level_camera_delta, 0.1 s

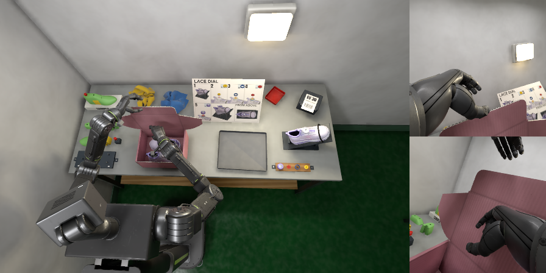R -367 1142 491, -54 76 35, -21 -53 82, 23, tips 13 15 104, 13 64 105, 5 36 63, -8 33 55, -18 33 50. L -363 923 540, 65 70 30, -3 42 -91, 35, tips 13 -16 104, 18 -63 106, 3 -64 105, -10 -64 102, -23 -66 92. Base. Camera 1389, -6 93 37, 100 7 0

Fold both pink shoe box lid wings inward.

R505480506499525530501t500500500i500500500m500500500r499500500l500500500 L500500500500500500501t500500500i500500500m500500500r500500500 B500500500
